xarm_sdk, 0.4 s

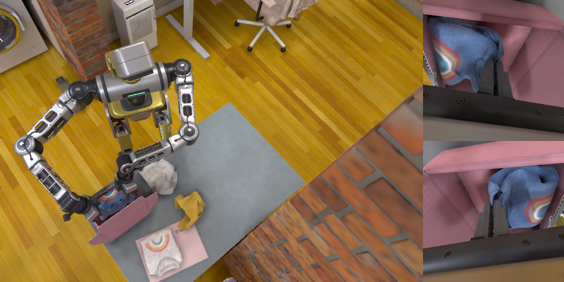R 513 -265 90, 14 40 -90, -89 -34 -30, 4. L 473 -160 91, 37 -20 -91, 89 35 29, 3. Base. Camera 921 -38 1546, -37 21 -90, 32 94 8
right.set_servo_cartesian([513.3, -265.0, 89.9, -161.9, 18.0, -63.1])
right.set_gripper_position(29)
left.set_servo_cartesian([473.4, -159.6, 91.2, 162.2, 18.1, 105.5])
left.set_gripper_position(23)
base.move(0.0, 0.0, 0.0)

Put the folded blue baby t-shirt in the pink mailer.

right.set_servo_cartesian([535.7, -255.4, 79.9, -159.6, 17.9, -62.4])
right.set_gripper_position(22)
left.set_servo_cartesian([495.7, -150.9, 80.8, 159.6, 17.8, 104.7])
left.set_gripper_position(12)
